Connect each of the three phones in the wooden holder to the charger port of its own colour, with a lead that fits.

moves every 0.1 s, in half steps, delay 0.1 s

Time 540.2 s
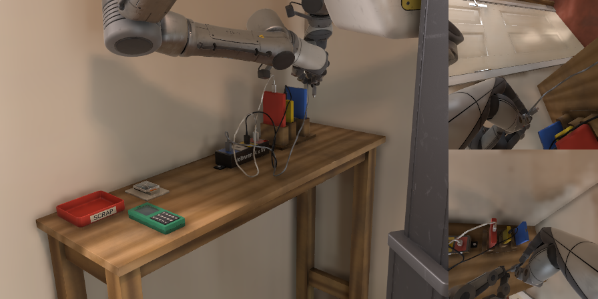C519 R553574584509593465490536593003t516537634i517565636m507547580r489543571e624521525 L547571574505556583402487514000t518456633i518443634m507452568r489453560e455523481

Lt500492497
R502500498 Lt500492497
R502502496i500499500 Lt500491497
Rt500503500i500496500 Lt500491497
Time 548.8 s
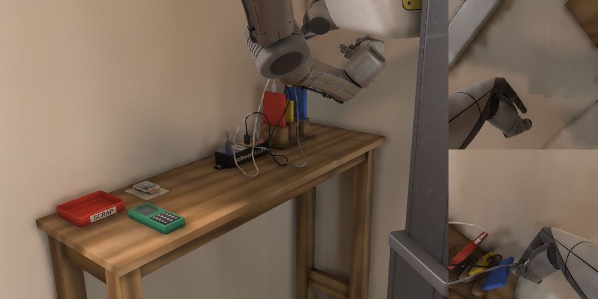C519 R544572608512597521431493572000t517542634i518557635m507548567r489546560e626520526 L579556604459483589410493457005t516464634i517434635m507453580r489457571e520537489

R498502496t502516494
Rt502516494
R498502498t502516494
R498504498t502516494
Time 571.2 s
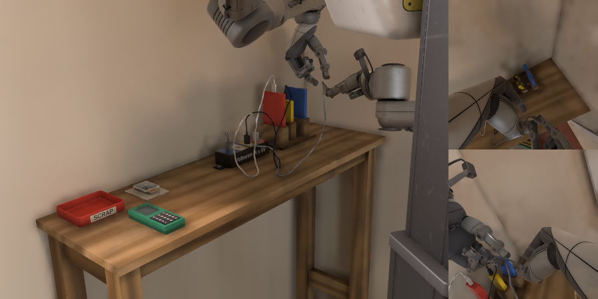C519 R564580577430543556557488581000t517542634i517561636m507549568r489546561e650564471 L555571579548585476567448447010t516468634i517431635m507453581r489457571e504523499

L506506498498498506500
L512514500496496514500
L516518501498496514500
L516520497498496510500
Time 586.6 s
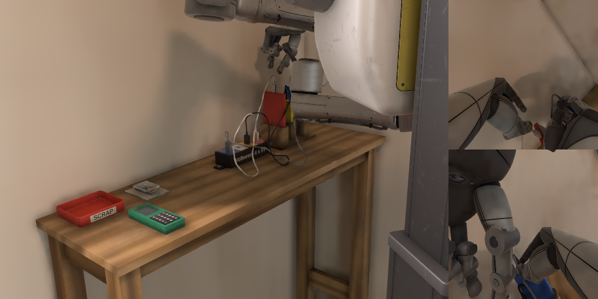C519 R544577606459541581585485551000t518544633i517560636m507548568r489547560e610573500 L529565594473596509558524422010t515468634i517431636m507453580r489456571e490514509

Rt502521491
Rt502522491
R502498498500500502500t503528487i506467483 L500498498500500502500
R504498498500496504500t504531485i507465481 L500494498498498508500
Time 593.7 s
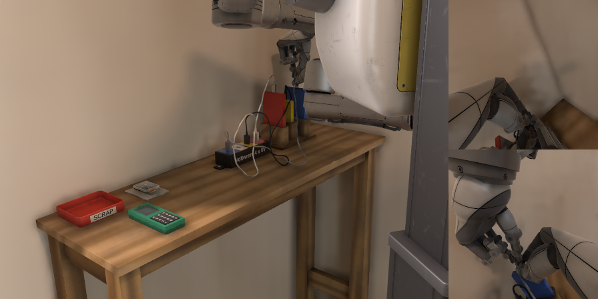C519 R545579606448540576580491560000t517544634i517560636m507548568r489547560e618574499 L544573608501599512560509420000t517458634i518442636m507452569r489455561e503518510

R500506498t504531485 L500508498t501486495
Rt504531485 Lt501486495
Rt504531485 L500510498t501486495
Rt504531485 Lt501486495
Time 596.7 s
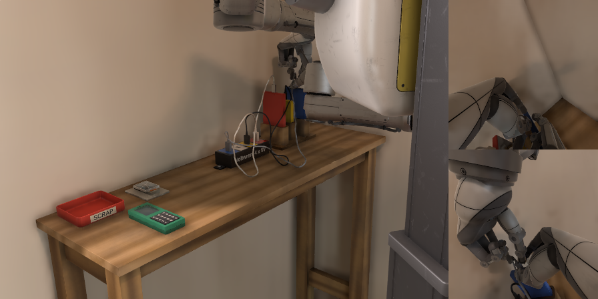C519 R545580607448540575580491560008t516533634i517567635m507548577r489544570e617574499 L544575608501599512560509420007t516466634i517433636m507453580r489456570e504519510

R504496492t500502500 L500490496t500499500
R517496481m500500502 L500472496
R527494471i500499500 L496452494
R535492463498502498500 L490434486
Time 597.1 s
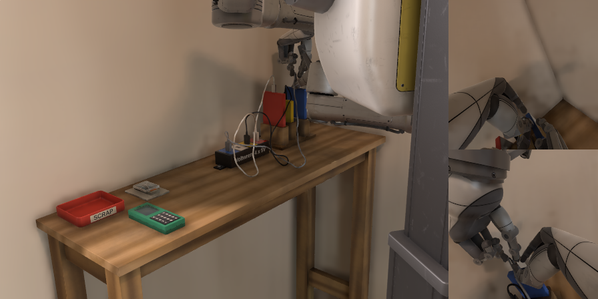C519 R548580604448540575580491560007t516534634i516568635m507547580r489543571e619576498 L544571608501599512560509420006t516466634i517434636m507453580r489457571e503518510

R535490461496500496500e535512483 L479428473t499503500i499497500e456464503
R533492461492500494500e534508487 L463438455t499506500i499493500
R531490461490502492500t500497500i500503500e526508487 L452452442t498509500i499490500
R529488459488502492500t499493500i500507500e522508487 L444462434498502500500t498510500i500489500
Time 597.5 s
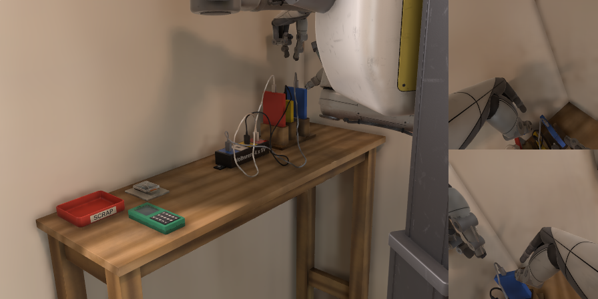C519 R556578596450545574580491560007t516534634i517567635m507547580r489543571e627579493 L539557601501599513560509420012t515470634i516430635m507453580r489457571e492511510

R531488459486502490500t499490500i500510500e520506489 L444468430498506500500t498511500i500489500
R533488459486502490500t498489500i499511500e518504491 L448478424498508500500t498511500i500489500
R533488461486502490500t498489500i499511500e518504491 L450490422498510500500t499509500i500491500
R533490461486502490500t498489500i499511500e516502493 L451498420498512500500
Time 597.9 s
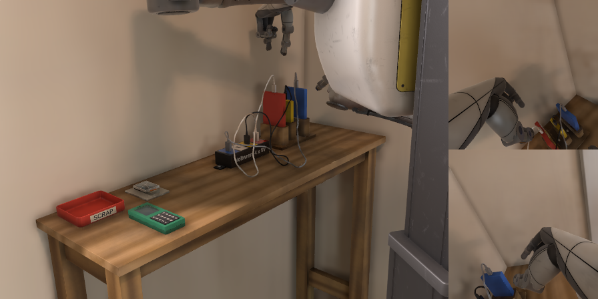C519 R563577587454556569580491560023t514523634i516578635m507547581r489543571e632581490 L527551586502599513556510418032t513483634i516416636m507453580r489457571e472510505

R531490463488502490500i500508500 L453504420498514500500
R527490467490502492500 L457514419498516500500
R521492475492502494500 L463522419498516500500
L466526423498514500500e438514450
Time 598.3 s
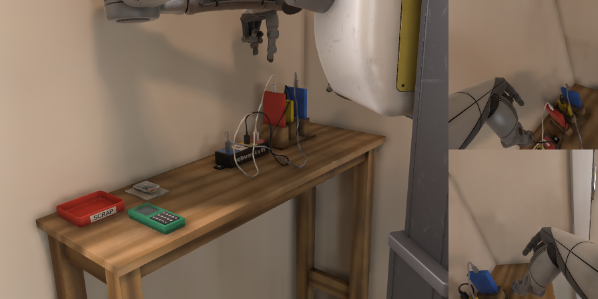C519 R570575580459564565580491560037t513514634i516588635m507547581r489543571e636581488 L518553569503599513546510412037t513486634i516412636m507453580r489457571e454512494

R502498496 L474528431498514500500e447510454
R500498498498500500500 L482522447498510500500
L487516464498506500500
L497506484498504500500
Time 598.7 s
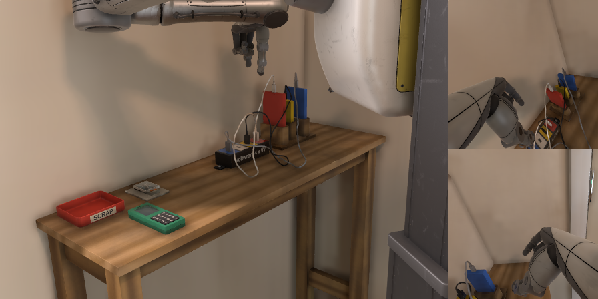C519 R570575579460565564580491560037t513514634i516588635m507547581r489543571e636582487 L513558556505599512539510408037t513486634i516412636m507453580r489457571e442515485

hold
L502498498
hold
hold
hold
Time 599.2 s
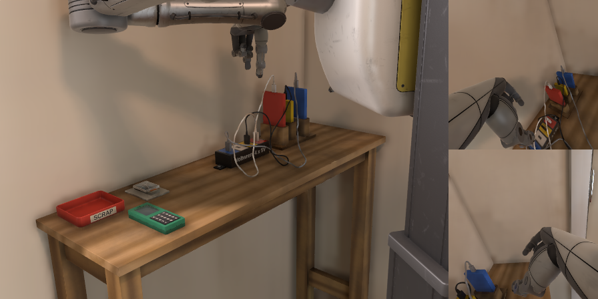C519 R570575579460566564580491560037t513514634i516588635m507547581r489543571e636582487 L512559555505599511538509408037t513486634i516412636m507453580r489457571e441515483

L502498498
hold
L502500498
L502500498
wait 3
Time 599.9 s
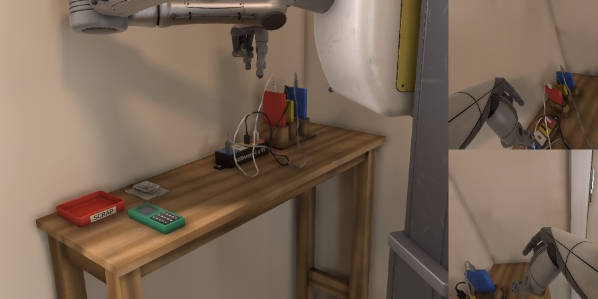C519 R570575579460566564580491560037t513514634i516588635m507547581r489543571e636582487 L513559555505599511538509408037t513486634i516412636m507453580r489457571e441515483

hold
hold
hold
hold
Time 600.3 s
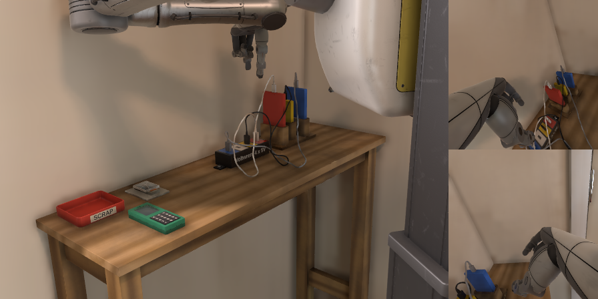C519 R570575579460566564580491560037t513514634i516588635m507547581r489543571e636582487 L513559555505599511538509408037t513486634i516412636m507453580r489457571e441515483

hold
hold
hold
hold
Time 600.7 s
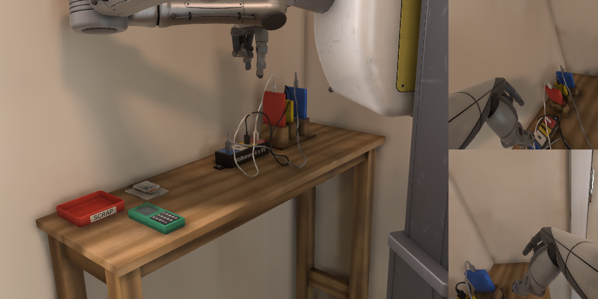C519 R570575579460566564580491560037t513514634i516588635m507547581r489543571e636582487 L513559555505599511538509408037t513486634i516412636m507453580r489457571e441515483

done
